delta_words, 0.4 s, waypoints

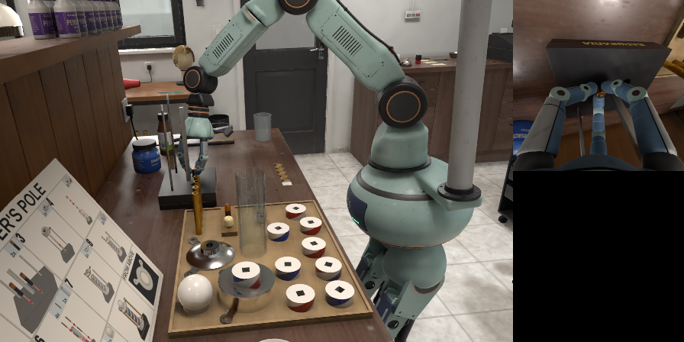R -191 429 1054, -12 96 -27, -33 -29 -90, 8, tips 0 -11 146, 12 7 146, -11 6 146. Base. Camera 494, -1 39 92, 100 3 0

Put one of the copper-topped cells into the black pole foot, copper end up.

R near 1 open 5t500497500i503502500m497502500 B500500500
